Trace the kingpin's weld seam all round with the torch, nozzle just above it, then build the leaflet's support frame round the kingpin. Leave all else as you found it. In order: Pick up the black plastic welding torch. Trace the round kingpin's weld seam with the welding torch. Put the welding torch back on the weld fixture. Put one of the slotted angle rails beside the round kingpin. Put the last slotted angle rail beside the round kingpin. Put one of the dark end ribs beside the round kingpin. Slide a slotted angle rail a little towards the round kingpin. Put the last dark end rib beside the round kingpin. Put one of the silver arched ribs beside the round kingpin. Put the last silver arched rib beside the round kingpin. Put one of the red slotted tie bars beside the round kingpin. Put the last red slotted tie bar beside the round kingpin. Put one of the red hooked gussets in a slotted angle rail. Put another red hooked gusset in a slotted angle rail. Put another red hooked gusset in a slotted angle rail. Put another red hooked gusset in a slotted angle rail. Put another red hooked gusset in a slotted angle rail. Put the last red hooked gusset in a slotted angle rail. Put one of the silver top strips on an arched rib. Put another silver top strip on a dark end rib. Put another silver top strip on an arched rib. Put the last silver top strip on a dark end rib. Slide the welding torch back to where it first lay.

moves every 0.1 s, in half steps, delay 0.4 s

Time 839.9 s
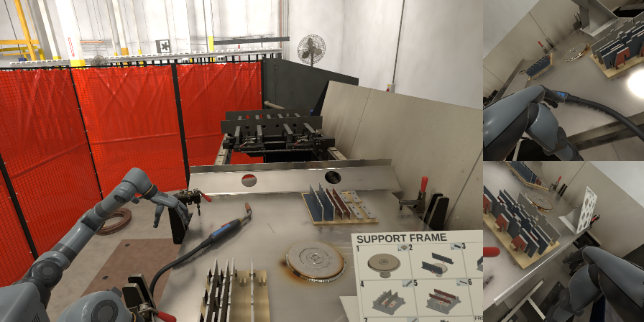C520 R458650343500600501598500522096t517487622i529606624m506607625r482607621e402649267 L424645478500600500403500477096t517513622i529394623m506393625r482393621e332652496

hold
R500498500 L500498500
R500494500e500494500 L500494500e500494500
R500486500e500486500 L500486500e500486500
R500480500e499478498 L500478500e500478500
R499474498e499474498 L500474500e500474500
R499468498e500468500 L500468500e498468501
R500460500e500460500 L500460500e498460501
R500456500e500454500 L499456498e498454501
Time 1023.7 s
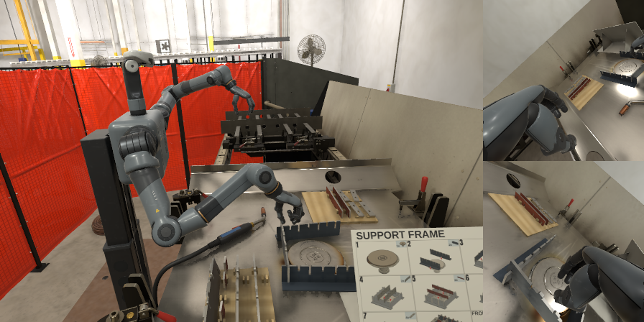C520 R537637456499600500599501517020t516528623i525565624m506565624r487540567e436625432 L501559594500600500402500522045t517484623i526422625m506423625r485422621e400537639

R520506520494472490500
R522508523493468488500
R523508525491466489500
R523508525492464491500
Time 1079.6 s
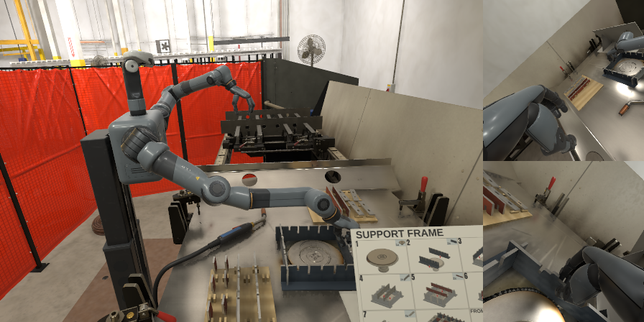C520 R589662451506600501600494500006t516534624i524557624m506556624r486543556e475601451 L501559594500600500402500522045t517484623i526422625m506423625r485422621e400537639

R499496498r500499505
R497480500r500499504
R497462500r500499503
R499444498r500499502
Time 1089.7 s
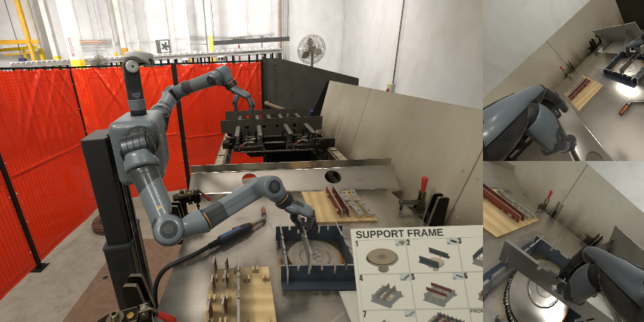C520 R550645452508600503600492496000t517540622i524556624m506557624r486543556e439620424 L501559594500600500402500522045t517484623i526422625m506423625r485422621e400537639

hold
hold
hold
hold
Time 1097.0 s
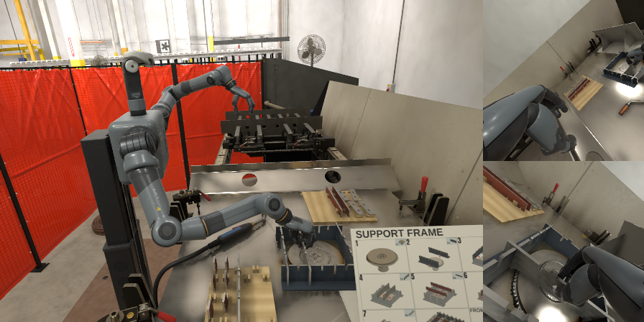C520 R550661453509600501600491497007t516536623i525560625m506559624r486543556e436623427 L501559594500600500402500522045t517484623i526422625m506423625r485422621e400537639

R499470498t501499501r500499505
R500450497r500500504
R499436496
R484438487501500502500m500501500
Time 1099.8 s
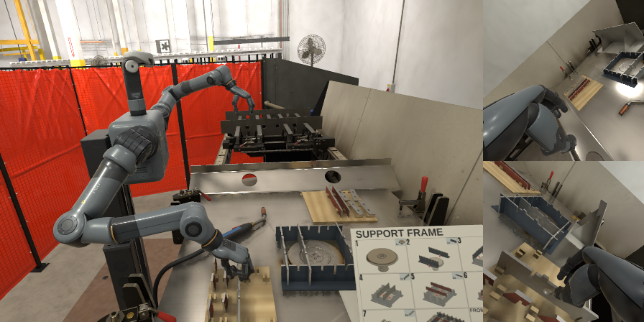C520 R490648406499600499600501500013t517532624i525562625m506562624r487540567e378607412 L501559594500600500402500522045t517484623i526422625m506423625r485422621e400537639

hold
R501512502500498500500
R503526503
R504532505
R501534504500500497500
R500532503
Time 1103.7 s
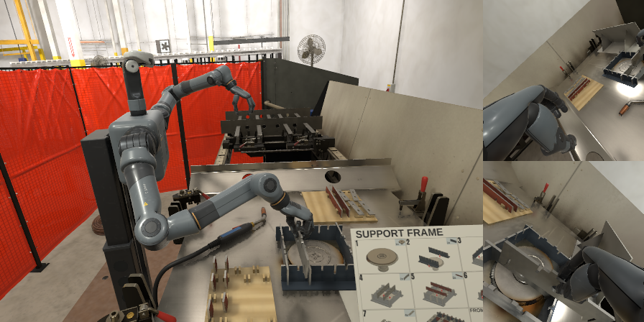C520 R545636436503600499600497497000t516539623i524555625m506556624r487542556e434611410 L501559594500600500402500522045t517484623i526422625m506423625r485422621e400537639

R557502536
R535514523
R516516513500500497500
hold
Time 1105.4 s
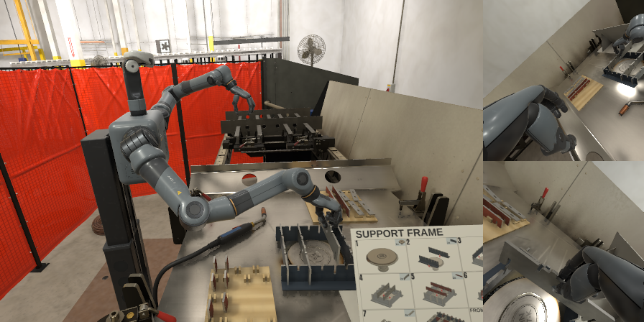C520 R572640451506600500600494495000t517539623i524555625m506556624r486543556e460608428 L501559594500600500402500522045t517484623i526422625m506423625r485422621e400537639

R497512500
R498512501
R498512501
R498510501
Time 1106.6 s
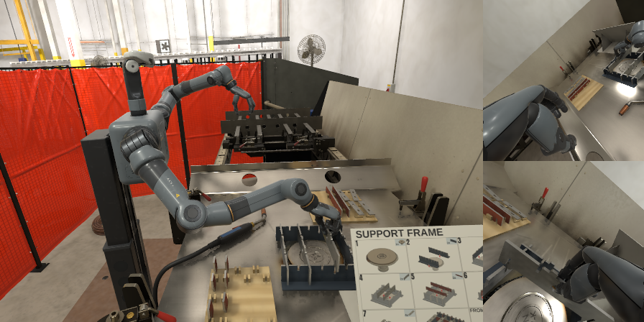C520 R572648451510599502599490495000t517539623i524555625m506555624r486543556e457611429 L501559594500600500402500522045t517484623i526422625m506423625r485422621e400537639

hold
hold
hold
hold
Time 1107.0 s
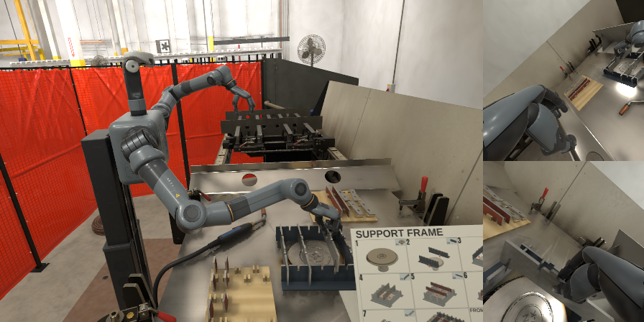C520 R572647451510599502599490495000t517539623i524555625m506555624r486543556e457611429 L501559594500600500402500522045t517484623i526422625m506423625r485422621e400537639

hold
hold
R497502500497500500500
R498508501494498500500
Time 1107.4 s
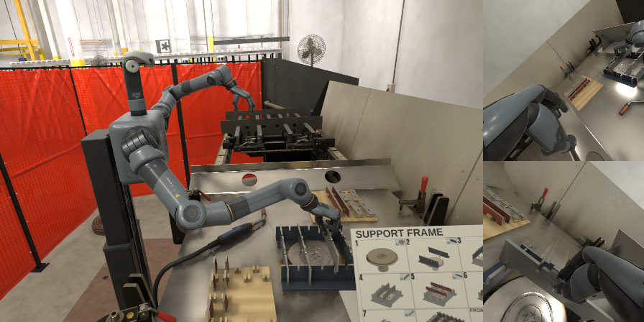C520 R572647451510599502599490495000t517539623i524555625m506555624r486543556e457611429 L501559594500600500402500522045t517484623i526422625m506423625r485422621e400537639

R497512503493498501500
R498512501493500501500
R498510501
R498506501
R497504500499500498500
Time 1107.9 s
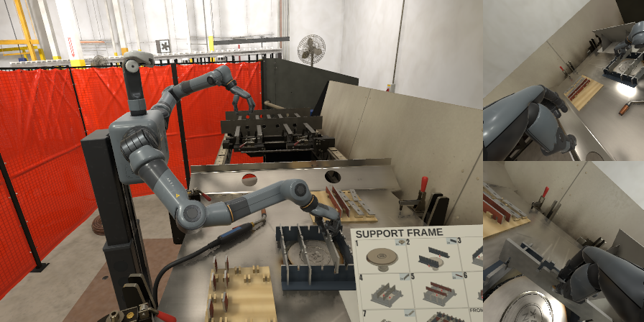C520 R572649451510600501599490496000t517539623i524555625m506556624r486543556e457611429 L501559594500600500402500522045t517484623i526422625m506423625r485422621e400537639

R497504500
R497502503
R498498504
R498498504
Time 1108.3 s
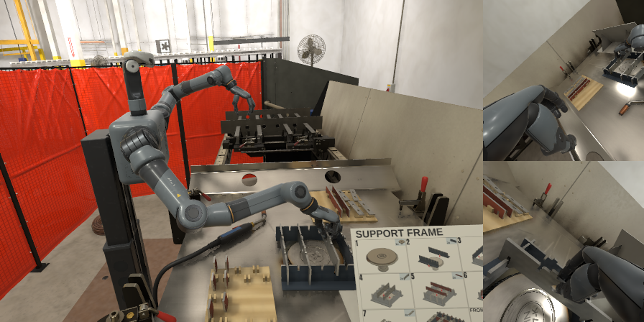C520 R572652451509600498599491496000t517539623i524555625m506556624r486543556e457612430 L501559594500600500402500522045t517484623i526422625m506423625r485422621e400537639

R500496506
R498498504
R498500504
R497502503
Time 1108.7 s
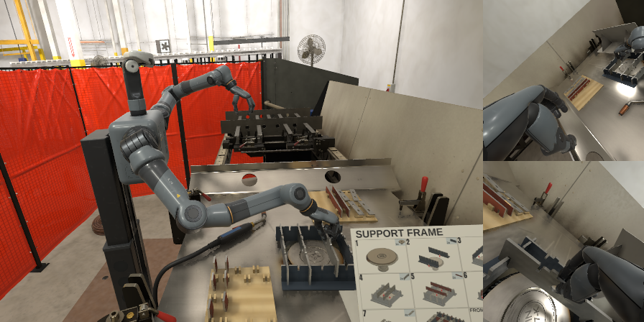C520 R571654451510599497599490496000t517539624i524555625m506555624r486543556e457612431 L501559594500600500402500522045t517484623i526422625m506423625r485422621e400537639

R498504501503500500500
R499506498
R499508496503500500500
R499510496
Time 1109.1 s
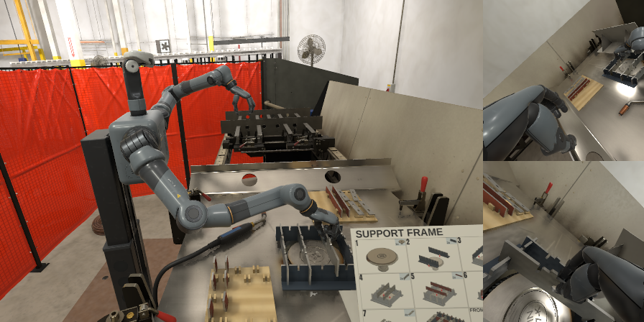C520 R572655452510599497599490496000t517539624i524555625m506555624r486543556e457613431 L501559594500600500402500522045t517484623i526422625m506423625r485422621e400537639

hold
Rt506529486i498482491m500488494
hold
hold
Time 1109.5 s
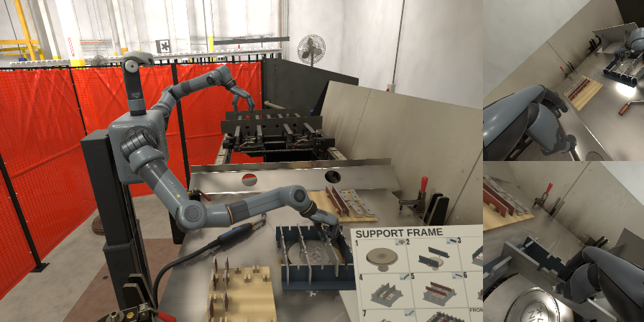C520 R571655452510599499599490496000t517539624i524555625m506555624r486543556e457613431 L501559594500600500402500522045t517484623i526422625m506423625r485422621e400537639

R499502498500500500500
R499498498
R498494501
R498490501
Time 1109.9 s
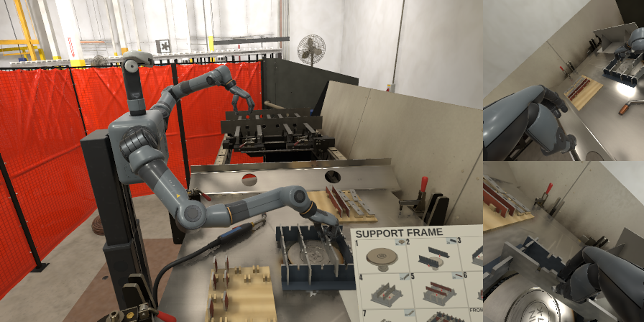C520 R571656452510599499599490496000t517539624i524555625m506555624r486543556e457613431 L500559594500600500402500522045t517484623i526422625m506423625r485422621e400537639

hold
R500488503500500497500
hold
hold
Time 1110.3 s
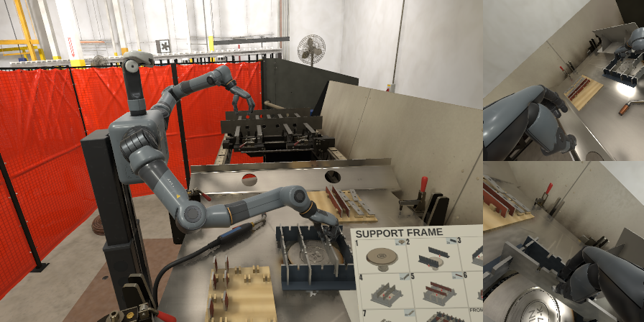C520 R571655452510599499599490496000t517539623i524555625m506555624r486543556e456613431 L501559594500600500402500522045t517484623i526422625m506423625r485422621e400537639

hold
hold
R500494503
hold
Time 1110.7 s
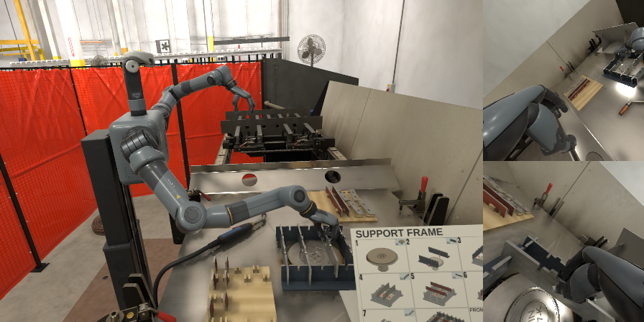C520 R571655452510599499599490496000t517539623i524555625m506555624r486543556e456613431 L501559594500600500402500522045t517484623i526422625m506423625r485422621e400537639

R498492504
hold
hold
hold
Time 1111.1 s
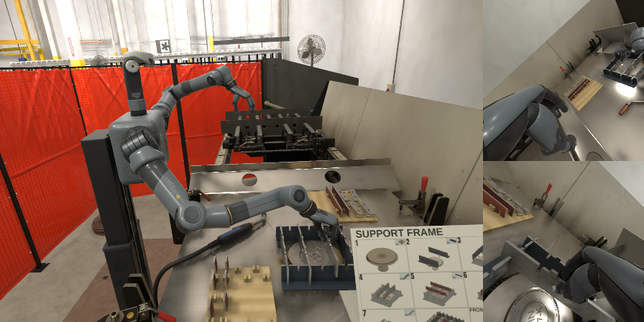C520 R571655452510599499599490496000t517539623i524555625m506555624r486543556e456613431 L501559594500600500402500522045t517484623i526422625m506423625r485422621e400537639

hold
hold
hold
hold
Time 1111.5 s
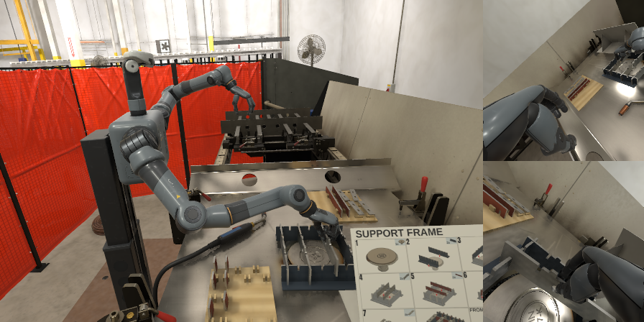C520 R571655452510599499599489496000t517539623i524555625m506555624r486543556e456613431 L501559594500600500402500522045t517484623i526422625m506423625r485422621e400537639

hold
hold
R500496500502500499500
R499496498504500499500
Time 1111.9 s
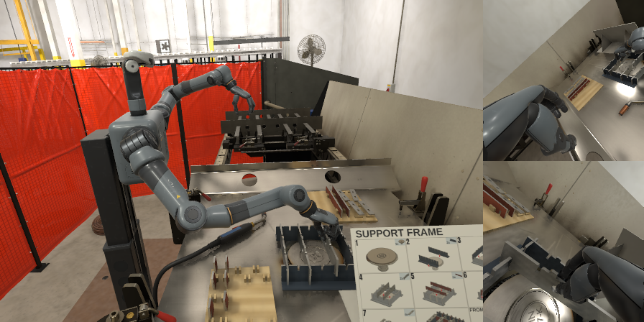C520 R571655452510599499599489496000t517539623i524555625m506555624r486543556e456613431 L501559594500600500402500522045t517484623i526422625m506423625r485422621e400537639

R499496496
R499496496
R499498496502500499500
R497498497
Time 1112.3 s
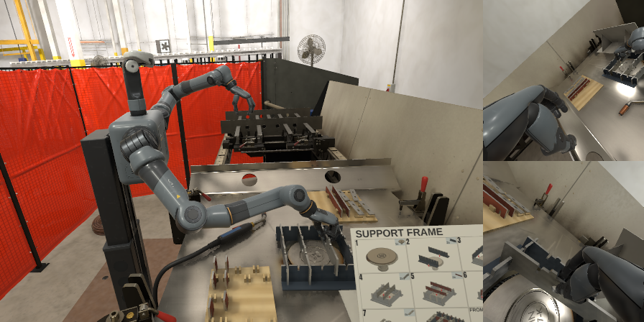C520 R572655452511599499599489496000t517539624i524555625m506555624r486543556e456613431 L501559594500600500402500522045t517484623i526422625m506423625r485422621e400537639

R497498497503500500500
R499500498504500499500
R499500498
R497500500
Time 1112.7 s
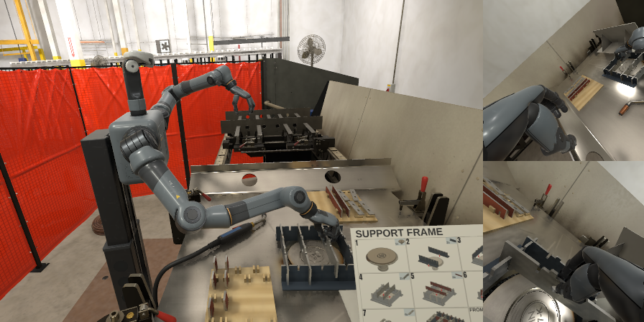C520 R572655452511599501599489496000t517539624i524555625m506555624r486543556e456613431 L501559594500600500402500522045t517484623i526422625m506423625r485422621e400537639

R500498500502500499500
hold
hold
R498492501500500500500
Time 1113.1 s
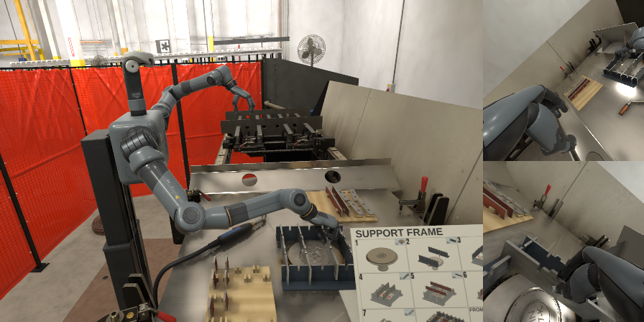C520 R571656451511599503599489496000t517539624i524555625m506555624r486543556e455614431 L501559594500600500402500522045t517484623i526422625m506423625r485422621e400537639

R498496501
R498506501
R498514504
R500518503
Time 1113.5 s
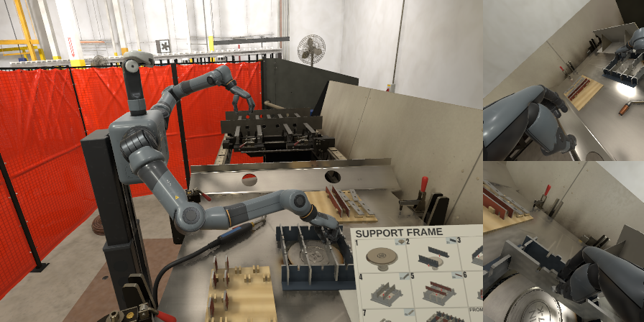C520 R572657451512599504599489496000t517539624i524555625m506555624r486543556e455614431 L501559594500600500402500522045t517484623i526422625m506423625r485422621e400537639

R500514503
hold
R500498503502500499500
hold
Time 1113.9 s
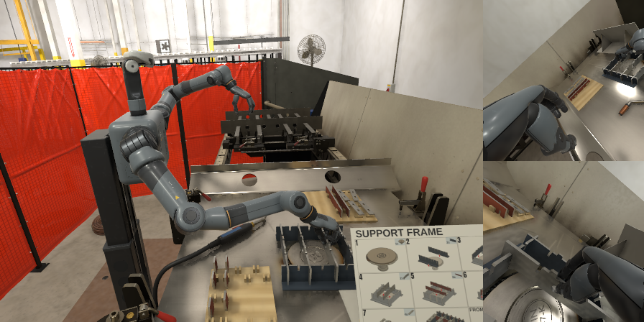C520 R571659451511599504599489496000t517539624i524555625m506555624r486543556e455614431 L501559594500600500402500522045t517484623i526422625m506423625r485422621e400537639

hold
hold
hold
hold
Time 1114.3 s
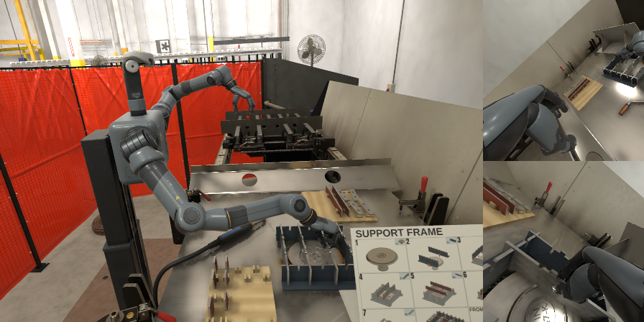C520 R572662451511599504599489496000t517539624i524555625m506555624r486543556e455615432 L501559594500600500402500522045t517484623i526422625m506423625r485422621e400537639

hold
hold
hold
hold
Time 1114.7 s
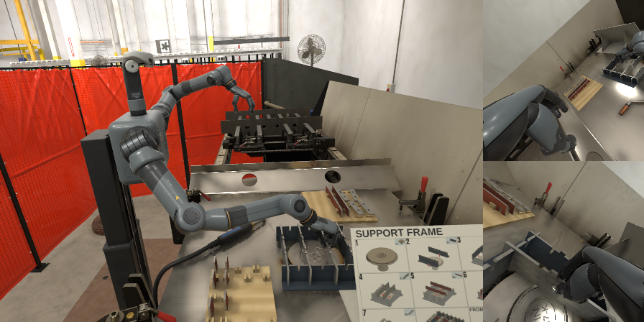C520 R572662451512599504599489495000t517539624i524555625m506555624r486543556e455615432 L501559594500600500402500522045t517484623i526422625m506423625r485422621e400537639

hold
hold
hold
hold
